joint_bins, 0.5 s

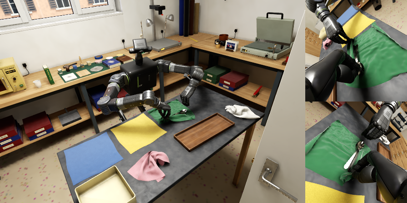R joints 96 43 -73 90 109 -74 -36, 528 -133 57, -1 0 -100, 15 99 0, 0, tips 13 43 124, 22 50 126, 4 53 125, -13 47 122, -27 49 110. L joints 95 31 -67 84 106 -80 -38, 531 66 73, 0 0 -100, 1 100 0, 0, tips 14 -51 118, 24 -48 125, 3 -46 124, -12 -51 122, -27 -52 110. Torso joints 179. Base. Camera 1319 -738 823, -70 46 -54, 59 80 -8

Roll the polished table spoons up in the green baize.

126 130 128 133 127 130 130 0 128 128 128 128 128 128 128 128 128 128 128 128 128 128 128 126 130 128 134 127 130 131 0 128 128 127 129 128 128 128 128 128 128 128 128 128 128 128 128 128 128 128
